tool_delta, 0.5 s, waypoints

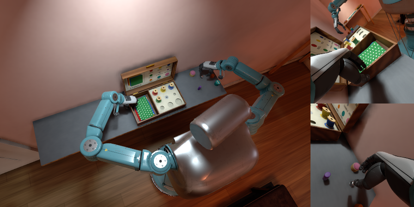R 440 1041 677, 0 100 0, -78 0 62, 34, tips 15 22 124, 21 71 125, 4 72 125. L -59 1070 419, 0 100 1, -91 0 -42, 23, tips 15 -28 124, 21 -66 126, 4 -66 126. Base. Camera 1136, 8 92 38, 100 -9 0

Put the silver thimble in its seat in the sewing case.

R478499563500500509501t500499500i500500499m500500500 L500500500500500499499t500501500i500500500m500500500 B500500500
